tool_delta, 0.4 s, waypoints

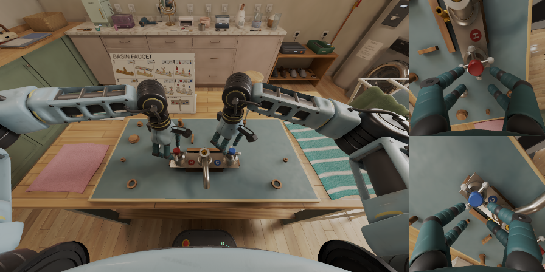R 81 410 289, 1 100 -1, -75 0 -66, 36, tips 19 -26 131, 19 26 131, -19 26 131, -19 -26 131. L -126 419 274, 0 100 -1, -25 -1 -97, 42, tips 19 29 131, 19 -29 131, -19 -28 131, -19 29 131. Base. Head 0 51. Camera 534, 0 78 63, 100 0 0

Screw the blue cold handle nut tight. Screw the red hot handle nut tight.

R519497511500500499501t500500500i500500500m500500500r500500500 L511498493500500499499t500500500i500500500m500501500r500500500 B500500500
